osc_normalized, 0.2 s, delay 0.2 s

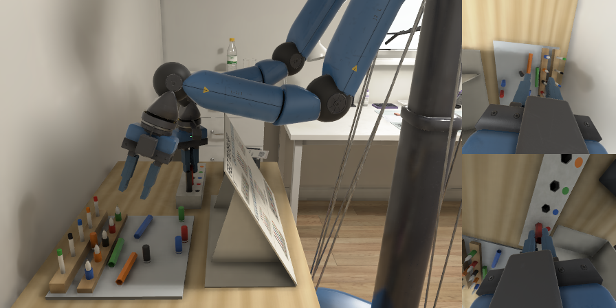R 542 -10 896, 0 0 -100, -83 -55 0, 14. L 591 364 1006, 34 21 -92, 94 -4 34, 34. Base. Camera 362 1054 1345, 5 -93 -35, -100 -6 1

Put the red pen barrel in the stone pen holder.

[0.000, 0.000, 0.000, 0.000, 0.000, 0.000, 0.40, 0.000, 0.000, 0.000, 0.000, 0.000, 0.000, 0.27, 0.000, 0.000, 0.000]
